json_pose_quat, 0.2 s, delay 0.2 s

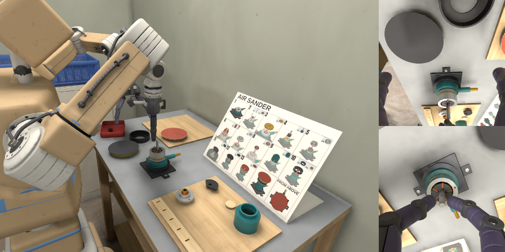R 379 -31 140, 0 0 -100, 46 89 0, 13, tips 0 -15 146, 0 14 146. L 381 156 137, 0 -34 -94, 100 -1 0, 126, tips 0 75 146, 0 -74 147. Base. Camera 39 -721 524, 53 74 -41, 83 -56 5
{"right": {"position": [0.379, -0.031, 0.140], "rotation": [0.000, 0.238, 0.971, 0.002], "gripper": 0.013, "thumb": [0.000, -0.015, 0.146], "index": [0.000, 0.014, 0.146]}, "left": {"position": [0.381, 0.156, 0.137], "rotation": [0.125, 0.700, 0.693, -0.123], "gripper": 0.126, "thumb": [0.000, 0.075, 0.146], "index": [0.000, -0.074, 0.147]}, "base": [0.000, 0.000, 0.000]}

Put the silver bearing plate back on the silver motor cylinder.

{"right": {"position": [0.379, -0.070, 0.156], "rotation": [-0.001, -0.064, 0.998, 0.002], "gripper": 0.068, "thumb": [0.000, -0.042, 0.146], "index": [0.000, 0.042, 0.146]}, "left": {"position": [0.381, 0.155, 0.136]}}
